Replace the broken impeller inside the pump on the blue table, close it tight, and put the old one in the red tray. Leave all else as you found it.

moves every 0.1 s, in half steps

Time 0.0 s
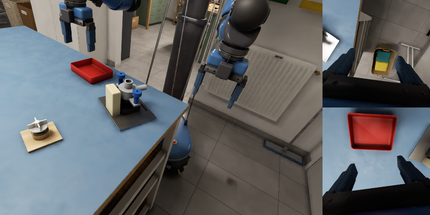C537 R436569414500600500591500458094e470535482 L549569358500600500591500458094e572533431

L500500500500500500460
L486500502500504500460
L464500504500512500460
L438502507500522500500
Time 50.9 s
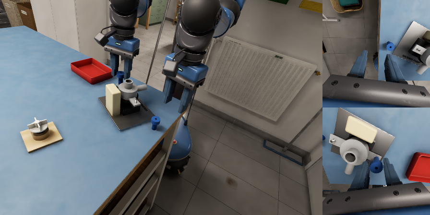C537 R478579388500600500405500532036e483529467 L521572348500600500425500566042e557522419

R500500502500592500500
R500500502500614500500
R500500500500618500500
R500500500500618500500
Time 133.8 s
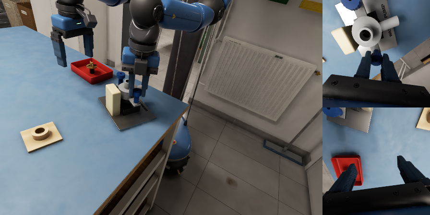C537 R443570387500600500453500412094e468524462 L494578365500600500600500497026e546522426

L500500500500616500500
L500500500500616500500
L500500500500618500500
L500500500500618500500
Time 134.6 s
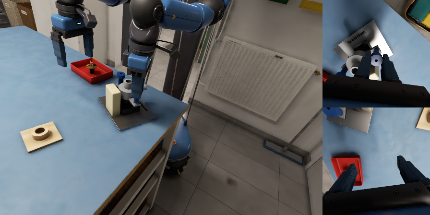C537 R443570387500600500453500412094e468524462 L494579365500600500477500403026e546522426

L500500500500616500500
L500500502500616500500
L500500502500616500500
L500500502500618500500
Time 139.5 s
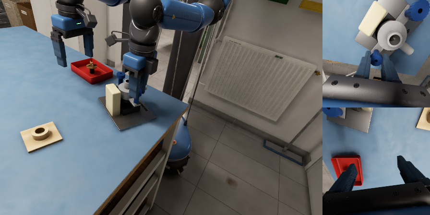C537 R443570387500600500453500412094e468524462 L494579365500600500557500582027e546522426

L500500500500616500500
L500500500500618500500
L500500500500618500500
L500500500500616500500
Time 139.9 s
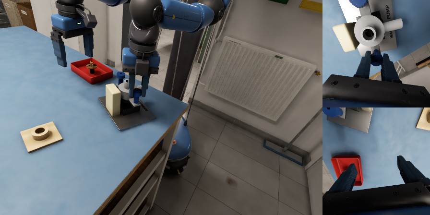C537 R443570387500600500453500412094e468524462 L494579365500600500600500507027e546522426

L500500500500616500500
L500500500500616500500
L500500500500618500500
L500500500500616500500
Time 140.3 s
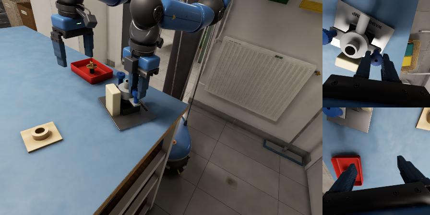C537 R443570387500600500453500412094e468524462 L494579365500600500569500428027e546522426

L500500500500616500500
L500500500500618500500
L500500500500618500500
L500500500500616500500
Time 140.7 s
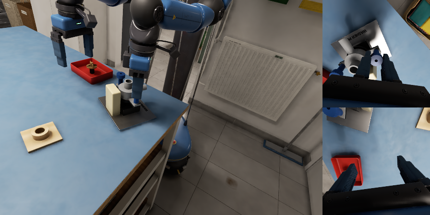C537 R443570387500600500453500412094e468524462 L494579365500600500487500401027e546522426

L500500500500616500500
L500500500500616500500
L500500502500616500500
L500500502500618500500
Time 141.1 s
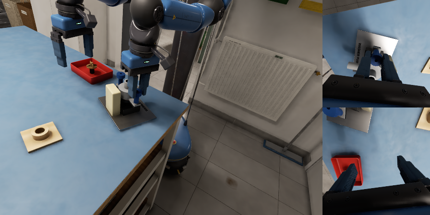C537 R443570387500600500453500412094e468524462 L494579365500600500415500447027e546522426

L500500502500618500500
L500500502500616500500
L500500502500610500510
L500500502500576500509
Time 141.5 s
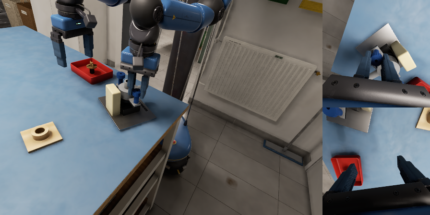C537 R443570387500600500453500412094e468524462 L494579365500600500405500530027e546522426

hold
L500500500500464500500
L500498500500408500500
L500498500500386500500
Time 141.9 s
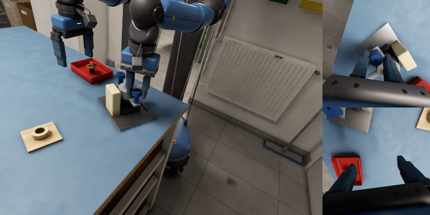C537 R443570387500600500453500412094e468524462 L494579365500600500401500511036e546522426

L500500500500382500500
L500500500500382500500
L500498500500382500500
L500498500500382500500
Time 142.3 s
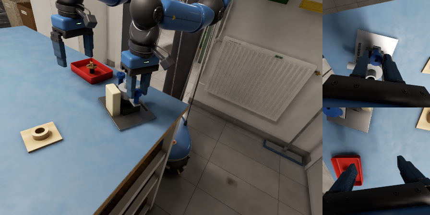C537 R443570387500600500453500412094e468524462 L494579365500600500429500429036e546522426

L500500500500382500500
L500500500500382500500
L500498502500382500500
L500498502500382500500
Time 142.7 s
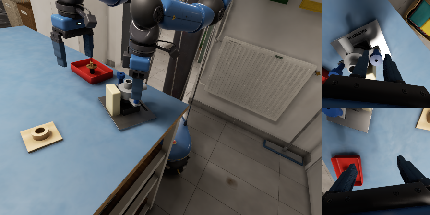C537 R443570387500600500453500412094e468524462 L494579365500600500511500401036e546522426

L500500500500382500500
L500500500500382500500
L500498500500382500500
L500498500502382500500
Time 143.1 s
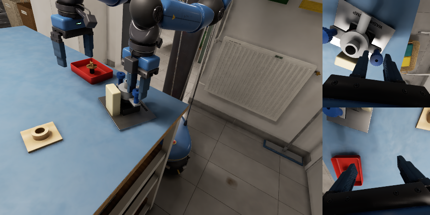C537 R443570387500600500453500412094e468524462 L494579365500600500585500447036e546522426

L500500500500382500500
L502500500500382500500
L502500502500382500500
L500498500500382500500
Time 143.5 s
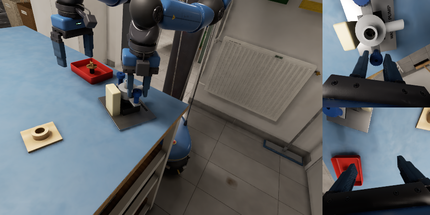C537 R443570387500600500453500412094e468524462 L494579365500600500594500533036e546522426

L500500500500382500500
L500500500500382500500
L500500502500382500500
L500498502500382500500
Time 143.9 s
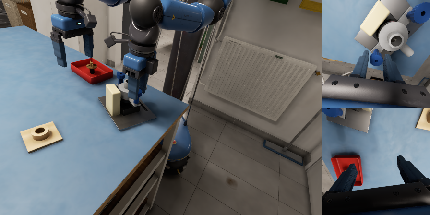C537 R443570387500600500453500412094e468524462 L494579365500600500533500594036e546522426

L500498500500382500483
L500500500498382500500
L500500500498392500500
L500500502500432500500
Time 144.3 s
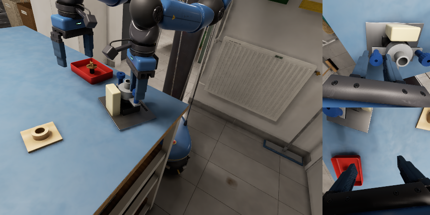C537 R443570387500600500453500412094e468524462 L494579365500600500449500586036e546522426

hold
hold
L500498500500500500500
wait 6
L500498500500550500500
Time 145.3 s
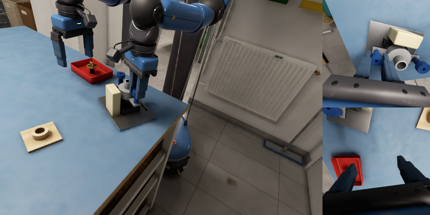C537 R443570387500600500453500412094e468524462 L494579365500600500440500580027e546522426

L500498500500598500500
L502498500500614500500
L502498500500616500500
L500498500500618500500
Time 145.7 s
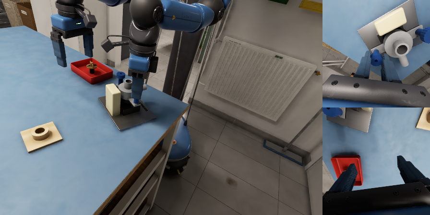C537 R443570387500600500453500412094e468524462 L494579365500600500517500599027e546522426

L500498500500616500500
L500498500500616500500
L500498500500616500500
L500498500500616500500
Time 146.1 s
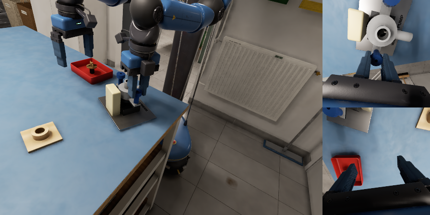C537 R443570387500600500453500412094e468524462 L494579365500600500587500550027e546522426

L500498500500618500500
L500498500500618500500
L500498500500616500500
L500498500500616500500
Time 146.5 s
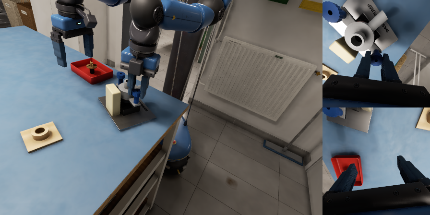C537 R443570387500600500453500412094e468524462 L494579365500600500593500464027e546522426

L500498500500618500500
L500498500500618500500
L500498500500616500500
L500498500500616500500
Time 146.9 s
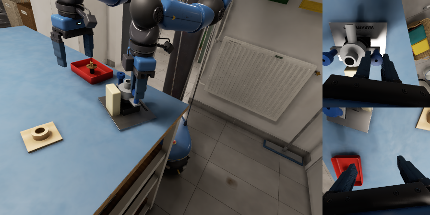C537 R443570387500600500453500412094e468524462 L494579365500600500531500405027e546522426

L500498500500618500500
L500498500500618500500
L500498500500616500500
L500498500500616500500
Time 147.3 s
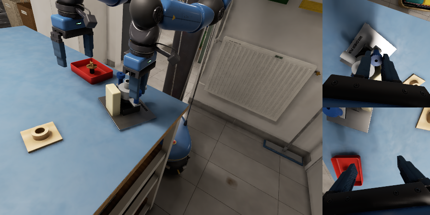C537 R443570387500600500453500412094e468524462 L494579365500600500446500416027e546522426

L500498500500616500500
L500498500500618500500
L500498500500618500500
L500498500500616500500
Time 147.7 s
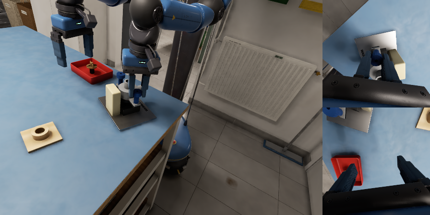C537 R443570387500600500453500412094e468524462 L494579365500600500401500489027e546522426

L500498500500610500510
L500498500500576500509
hold
L500498500500468500500
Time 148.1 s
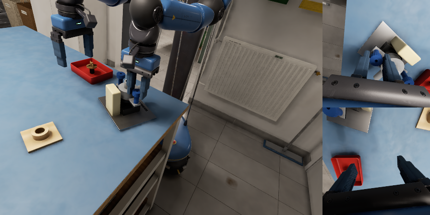C537 R443570387500600500453500412094e468524462 L494579365500600500410500543037e546522426

L502498502500416500500
L502500502500394500500
L500500502500390500500
L500500500500392500500
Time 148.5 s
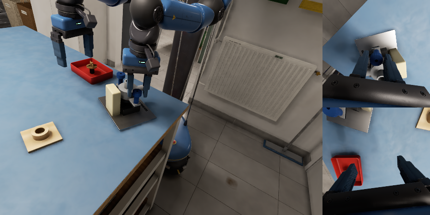C537 R443570387500600500453500412094e468524462 L494579365500600500404500472036e546522426

L500498500500392500500
L500500500500390500500
L500500500500392500500
L500500502500392500500
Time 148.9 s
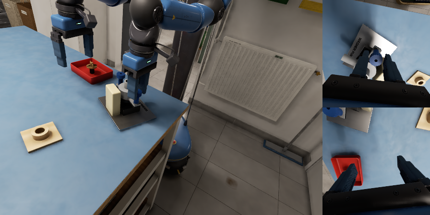C537 R443570387500600500453500412094e468524462 L494579365500600500455500411036e546522426

L500498502500390500500
L500498500500390500500
L500498500500392500500
L500500500500392500500
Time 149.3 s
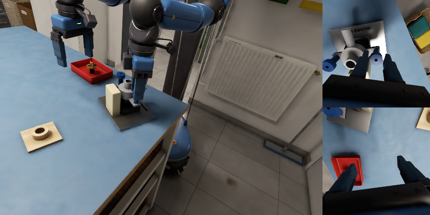C537 R443570387500600500453500412094e468524462 L494579365500600500535500407036e546522426

L500500500500392500500
L500500500500392500500
L502500502500390500500
L502498502500390502500
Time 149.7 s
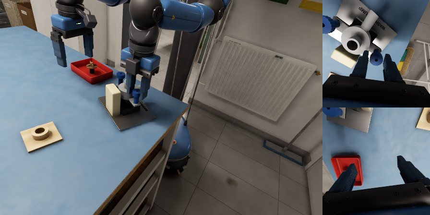C537 R443570387500600500453500412094e468524462 L494579365500600500593500463036e546522426

L500498500500392502500
L500500500500392500500
L500500500500390500483
L500500500500390500500
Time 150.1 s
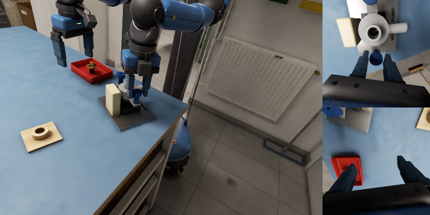C537 R443570387500600500453500412094e468524462 L494579365500600500590500544036e546522426

L500498500500400500500
L500498500500438500500
L500500502500478500500
hold
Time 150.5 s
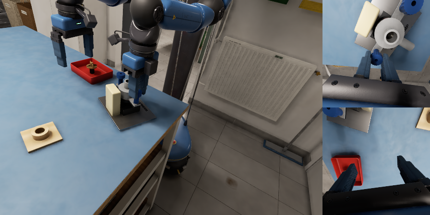C537 R443570387500600500453500412094e468524462 L494579365500600500559500581026e546522426

hold
hold
L500500500500500500490
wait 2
L500500500500542500500
L500500500500586500500
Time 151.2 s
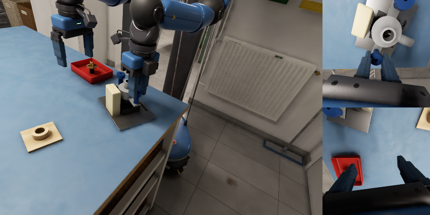C537 R443570387500600500453500412094e468524462 L494579365500600500575500566026e546522426

L500500500500600500500
L500500500500600500500
L500500502500600500500
L500500502500600500500
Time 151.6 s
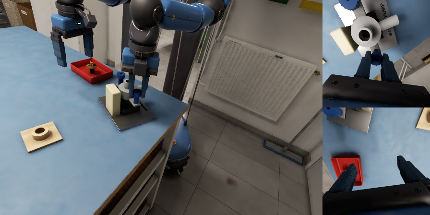C537 R443570387500600500453500412094e468524462 L494579365500600500600500496026e546522426

L500500502500602500500
L500500502500602500500
L500500502500600500500
L502500502500600500500
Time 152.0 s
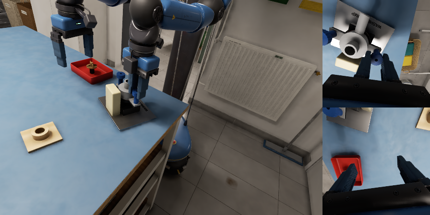C537 R443570387500600500453500412094e468524462 L494579365500600500569500428026e546522426

L502500500500600500500
L502500500500600500500
L502500500500602500500
L502500500500602500500
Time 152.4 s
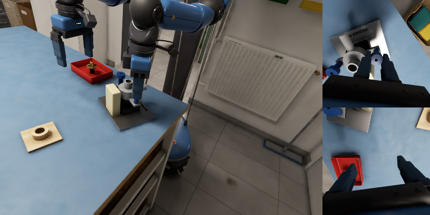C537 R443570388500600500453500412094e468524462 L494579365500600500499500400026e546522426

L502500500500600500500
L502500500500596500500
L502500500500574500500
L500500500500472500500
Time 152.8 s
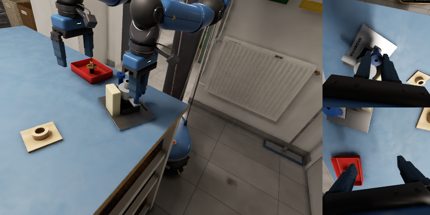C537 R443570387500600500453500412094e468524462 L494579365500600500449500414026e546522426

hold
hold
hold
hold
L500500500500528500500
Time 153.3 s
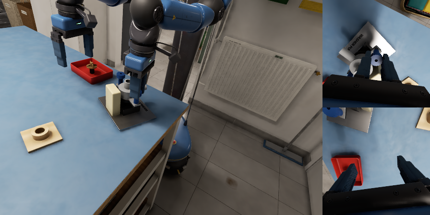C537 R443570387500600500453500412094e468524462 L494579365500600500467500406026e546522426

L500500500500558500500
L500500500500572500500
L500500500500570500500
L500500500500544500500
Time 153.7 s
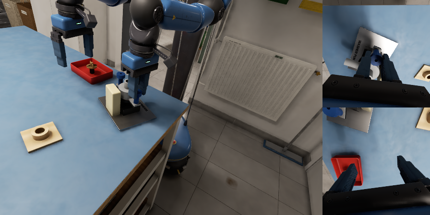C537 R443570387500600500453500412094e468524462 L494579365500600500429500430027e546522426

L500500500500518500515
hold
hold
hold
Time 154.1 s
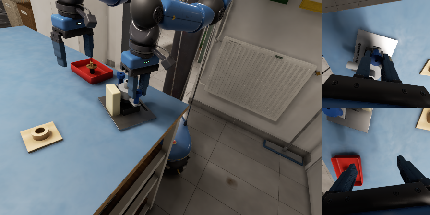C537 R443570387500600500453500412094e468524462 L494579365500600500424500435034e546522426

hold
hold
L500494502
L500478502
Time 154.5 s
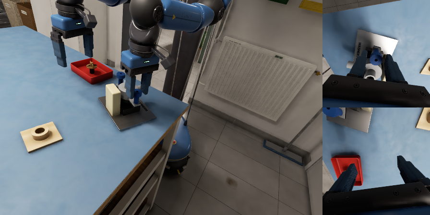C537 R443570387500600500453500412094e468524462 L494578365500600500423500436042e546522426

L504462498500500500540
L524456485500494500540
L547458470500488500540
L566476460500484500540
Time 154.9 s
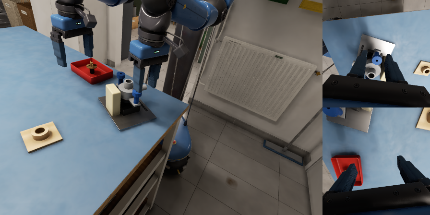C537 R443570388500600500453500412094e468524462 L501569360500600500427500431049e548522424

L577494453500482500540
L581504452500480500538
L573504455500482500500
L556502465500486500500
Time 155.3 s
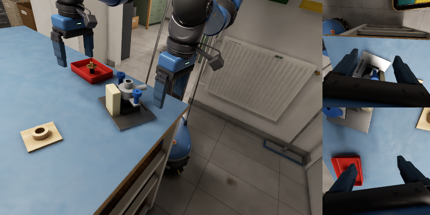C537 R443570387500600500453500412094e468524462 L518570350499600500438500422082e555523420

L538500477500490500500
L517500490
hold
hold
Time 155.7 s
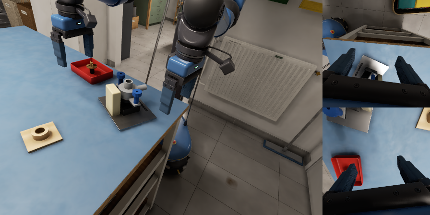C537 R443570387500600500453500412094e468524462 L521570348499600500440500420094e557522419

hold
hold
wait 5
L502500500
hold
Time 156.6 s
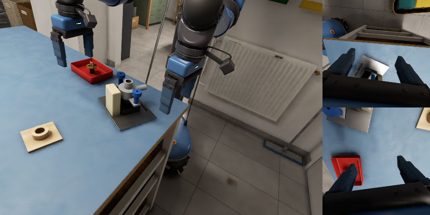C537 R443570387500600500453500412094e468524462 L521570348500600500440500420094e557523419

hold
hold
hold
hold
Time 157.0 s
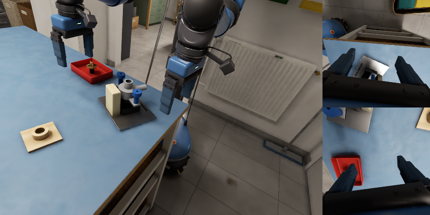C537 R443570387500600500453500412094e468524462 L521570348500600500440500420094e557523419

done
